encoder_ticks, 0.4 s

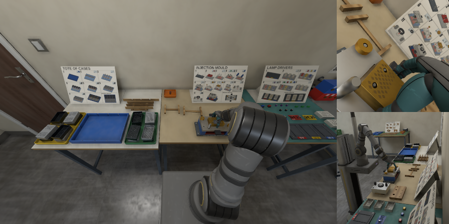R joints 7 14 -22 122 62 22 -82, 462 -149 90, -1 -3 -100, 100 1 -1, 65, tips 13 -1 105, 21 77 105, 5 77 106. Torso joints 554. Base. Head 0 48. Camera 18 159 675, 67 0 -74, 0 -100 0
2133,2205,1802,3432,2749,2304,1121,65,13,-1,105,21,77,105,5,77,106,554,0,0,2048,2048,2594

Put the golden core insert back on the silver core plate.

2128,2199,1796,3430,2731,2308,1138,71,13,-3,105,20,81,105,5,81,105,554,0,0,2048,2049,2595
